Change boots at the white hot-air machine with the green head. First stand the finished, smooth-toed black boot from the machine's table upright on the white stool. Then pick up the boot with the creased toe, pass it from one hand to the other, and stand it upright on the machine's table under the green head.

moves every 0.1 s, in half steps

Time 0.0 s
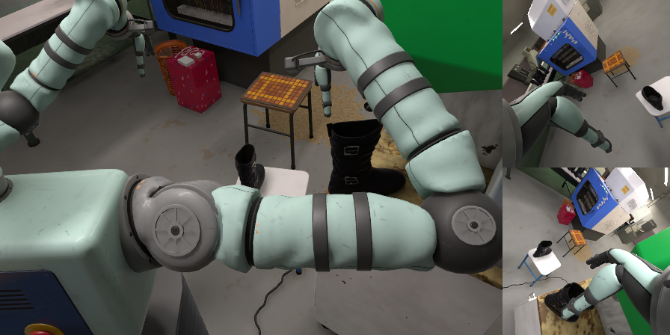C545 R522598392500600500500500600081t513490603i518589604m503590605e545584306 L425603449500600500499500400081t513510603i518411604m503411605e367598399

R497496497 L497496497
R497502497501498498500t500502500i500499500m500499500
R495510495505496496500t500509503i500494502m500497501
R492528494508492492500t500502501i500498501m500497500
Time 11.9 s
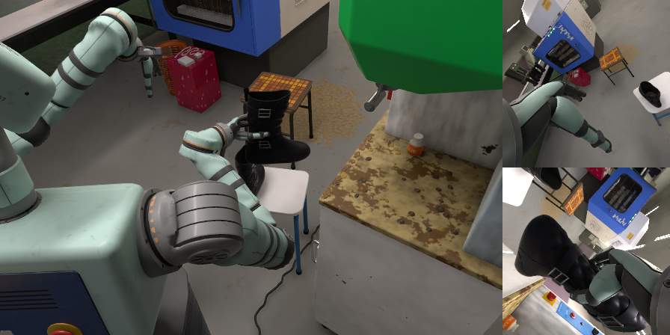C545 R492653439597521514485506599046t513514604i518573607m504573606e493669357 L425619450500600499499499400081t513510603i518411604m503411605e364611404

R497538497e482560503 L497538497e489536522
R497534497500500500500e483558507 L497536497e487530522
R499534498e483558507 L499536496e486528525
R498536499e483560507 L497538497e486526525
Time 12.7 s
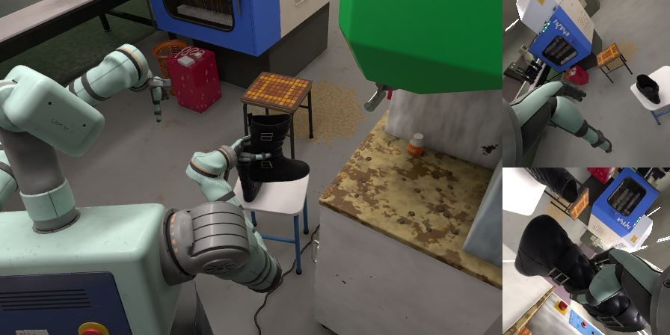C545 R492672439597522514485506599046t513514604i518573607m504573606e485696358 L425638450500600499499499400081t513510603i518411604m503411605e357622415

R498536499e479560508 L497536497e485514523
R499534498e480560510 L497534497e487512520
R497530497e478560510 L499532496e489510520
R497530497e476560511 L499532496e488508518
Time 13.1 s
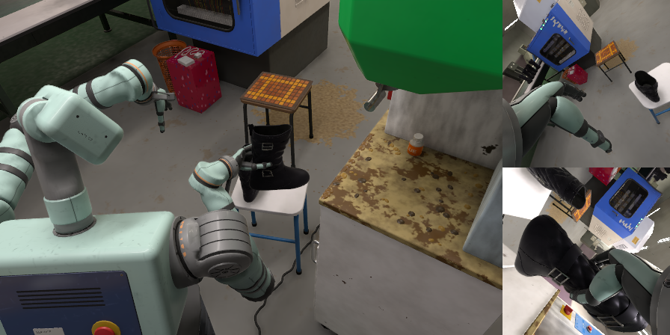C545 R492681439597522514485506599046t513514604i518573607m504573606e480710359 L425647450500600499499499400081t513510603i518411604m503411605e354624420

R497530497501500498500e474560509 L498532494e488504516
R499526496e470560512 L496528495e489500513
R499518496e466558520 L496518495502500499500e492498510
R497508497504500499500e464546520 L498508492e495490504
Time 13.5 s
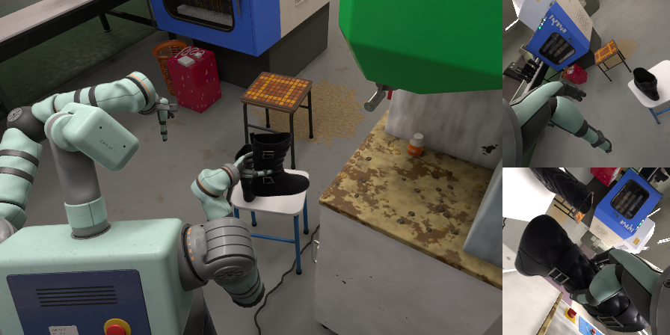C545 R492687438597522514484506599046t513514604i518573607m504573606e473723362 L425653449500600500500500400081t513510603i518411604m503411605e351623422

R497496497e469524508 L498496492e497480497
Re485502500 Le499486496
L498494494
L499502498500500500500
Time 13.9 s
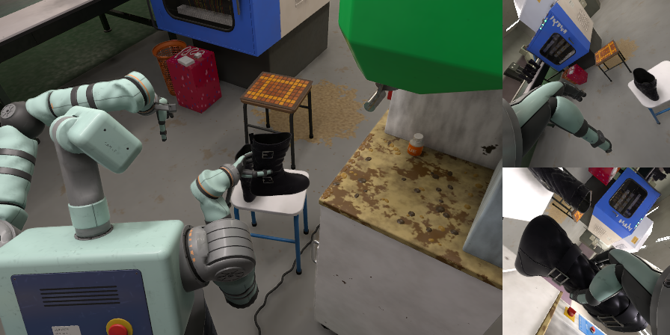C545 R491686438597521514484504599046t513514604i518573607m504573606e469726363 L425652448500600500499500400081t513510603i518411604m503411605e350619421

R500500500
hold
R500496500499498498500 L497498497
R501494502499494498500e520500505
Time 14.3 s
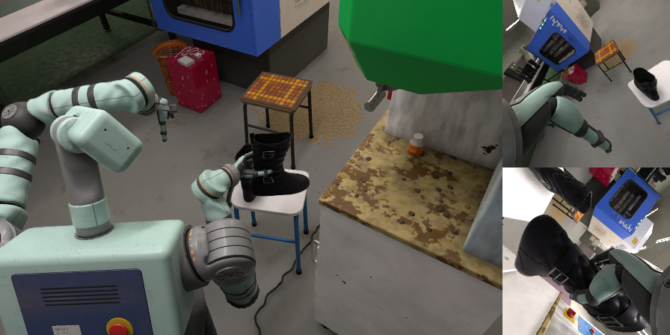C545 R492686439597521515483505598046t513514604i518573607m504573606e470726363 L425652449500600500500500400081t513510603i518411604m503411605e351619421

R503496510502488499500e541498505
R505496519502482499500e557496505
R509500526500474500500e566494501
R513504534500468500500t501529491
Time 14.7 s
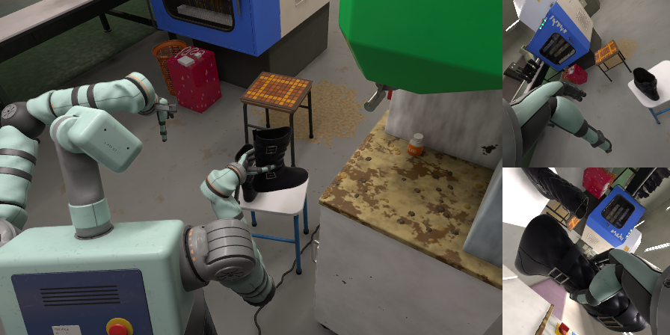C545 R493687444593521531467505594046t513514604i518573607m504573606e480725363 L425652449500600500500500400081t513510603i518411604m503411605e350619421

R515512539502464499500
R518522543502462499500
R519536547502462501500
R520550552502464501500
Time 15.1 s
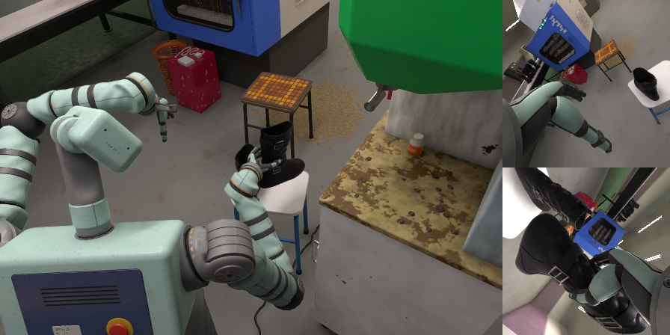C545 R497694456581521555443503582046t515515604i518573607m504573606e499721358 L425652449500600500500500400081t513510603i518411604m503411605e350619421

R523566554502466499500
R523578554500468500500
R522584550500474500500
R519586547502480499500
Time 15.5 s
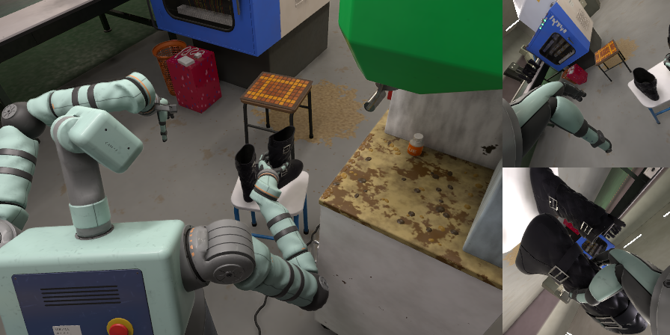C545 R502712468567521571427503568046t515515604i518573607m504573606e513714354 L425652449500600500500500400081t513510603i518411604m503411605e350619421

R515580539502484499500t498529492
R513570532500488500500
R508558523500492500500
R505546517
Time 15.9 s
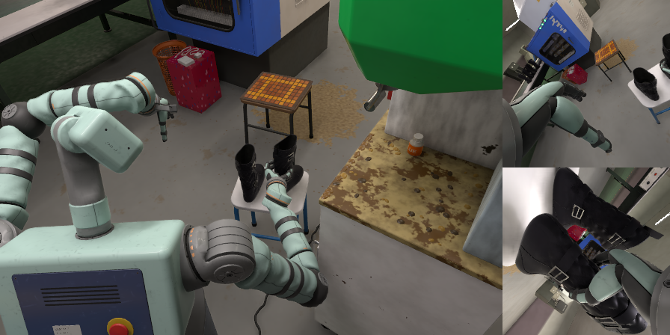C545 R505728475562521576422503563046t515514605i518573607m504573606e513714356 L425652449500600500500500400081t513510603i518411604m503411605e350619421

R503530512500498500500
R502514506
R499504502
hold
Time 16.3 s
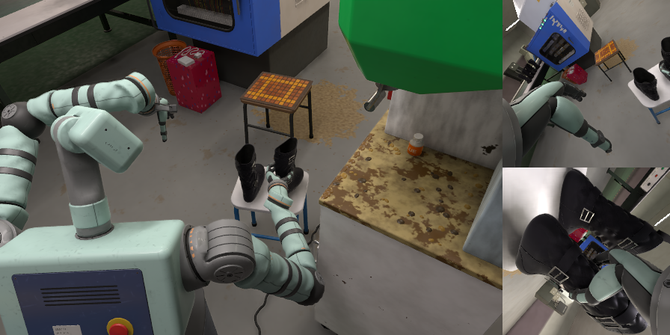C545 R505732477561522576422503562046t515514605i518573607m504573606e511715358 L425652449500600500500500400081t513510603i518411604m503411605e350619421

Rt497529491
hold
hold
hold
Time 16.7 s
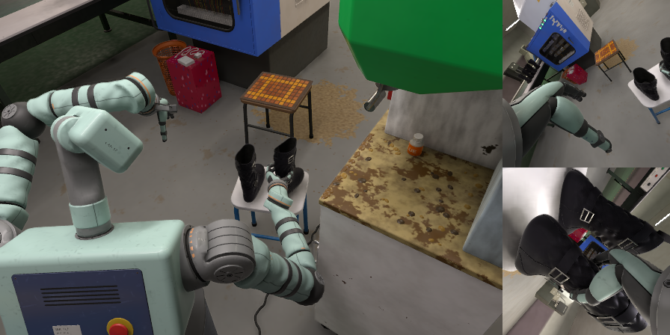C545 R505732477561522576422503562046t514515605i518573607m504573606e511715358 L425652449500600500500500400081t513510603i518411604m503411605e350619421

hold
R499492498
hold
hold
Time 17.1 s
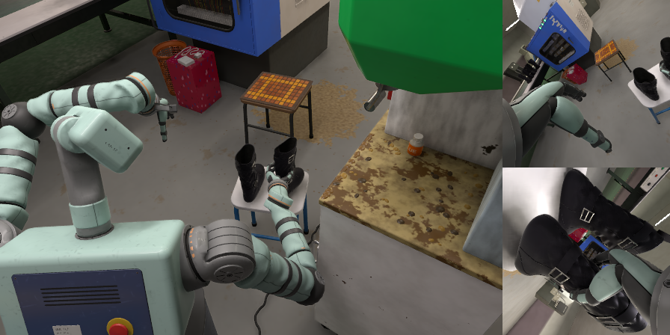C545 R505732477561522576422503562046t513515605i518573607m504573606e511715358 L425652449500600500500500400081t513510603i518411604m503411605e350619421

hold
R499496496
R499502496502498499500
R498504499
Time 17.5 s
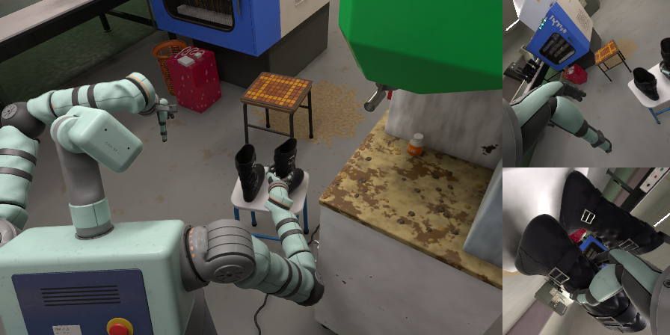C545 R505733477561522577421503562046t513515605i518573607m504573606e511715358 L425652449500600500500500400081t513510603i518411604m503411605e350619421

R498504499
R497504497501500498500
R496504495
R496504495506500498500
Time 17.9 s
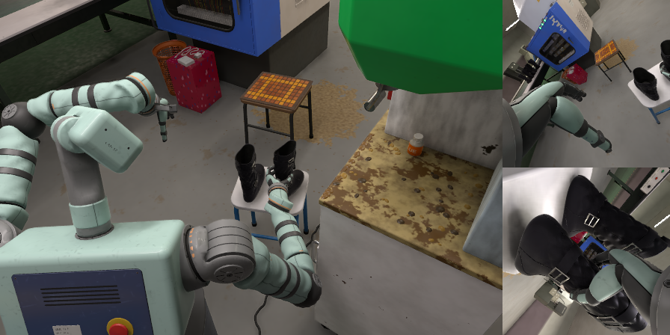C545 R505736477561520577421503561046t513515605i518573607m504573606e509716357 L425652449500600500500500400081t513510603i518411604m503411605e350619421

R496502493507500496500
R494502491507500496500
R494502491507500496500
R494504491507500496500
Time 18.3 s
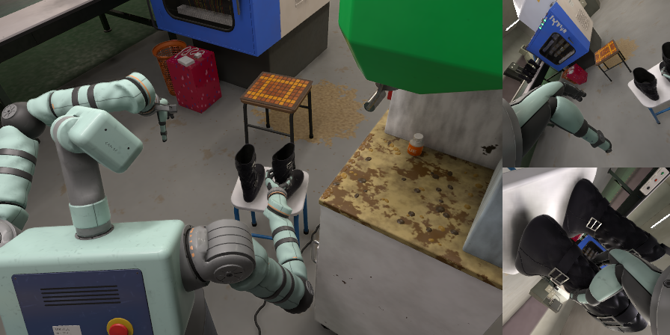C545 R504737475561515578421502561046t513515605i518573607m504573606e504720355 L425652449500600500500500400081t513510603i518411604m503411605e350619421

R494504491507500496500
R494502493505502496500
R494502493505502496500
R494502491507500496500
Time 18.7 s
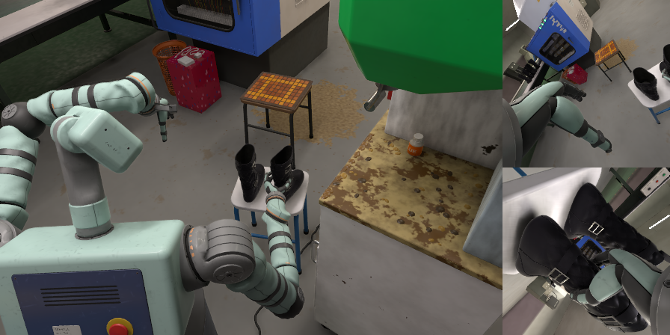C545 R503739474562510578422501562046t513515605i518573607m504573606e498722353 L425652449500600500500500400081t513510603i518411604m503411605e350619421

R494504491507500496500
R494502493507500496500
R494502493505500496500
R496504495
